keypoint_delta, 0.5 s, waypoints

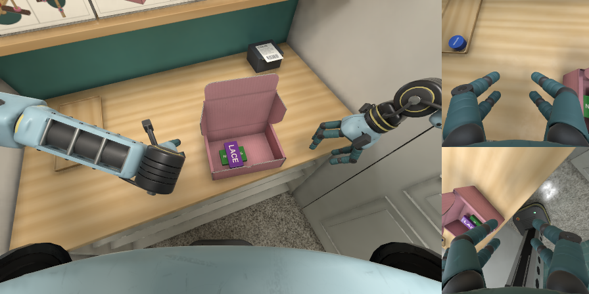R 291 467 266, -37 93 3, 81 33 -49, 54, tips 19 -35 131, 19 35 131, -19 35 131, -19 -35 131. L -168 472 254, -30 78 55, 91 6 41, 49, tips 19 33 131, 19 -33 131, -19 -33 131, -19 33 132. Base. Head 0 60. Camera 583, 0 86 50, 100 0 0

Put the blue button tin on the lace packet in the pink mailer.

R501500500495498502503502497t499500500i500501500m500500500r500500500 L637495496546498500528504525t500500500i500500500m500500501r500500500
